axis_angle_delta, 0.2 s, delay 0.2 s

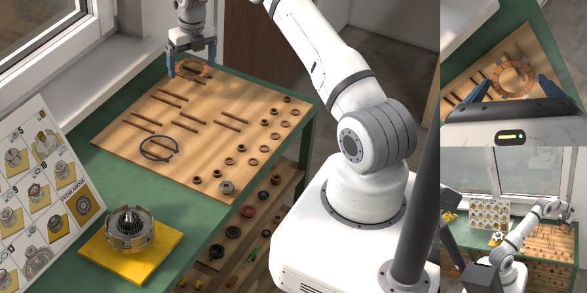R 666 -337 62, 0 0 -100, -50 -86 0, 107. Base. Camera -191 1011 1192, 37 -65 -66, -86 -51 2

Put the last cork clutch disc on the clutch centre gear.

position: -3.3 9.2 1.6; rotation: 0.74 0.67 0.01 0.2; gripper: 10.1
base: 0.0 0.0 0.0
